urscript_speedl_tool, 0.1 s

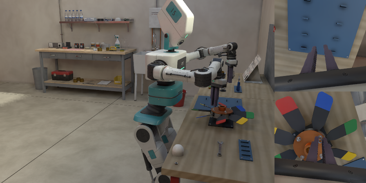R 481 525 1640, -1 100 0, -59 -1 81, 12. L 697 464 2016, 1 100 0, 3 0 100, 22. Base. Camera 651, 0 26 97, 100 1 0

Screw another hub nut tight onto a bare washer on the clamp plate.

speedl(in_tool([-0.001, 0.001, 0.032, 0.00, 0.00, 0.00]), a=5) # right
rq_move(254) # right
speedl(in_tool([0.000, 0.000, 0.000, 0.00, 0.00, 0.00]), a=5) # left
rq_move(211) # left
set_base([0.000, 0.000, 0.00])
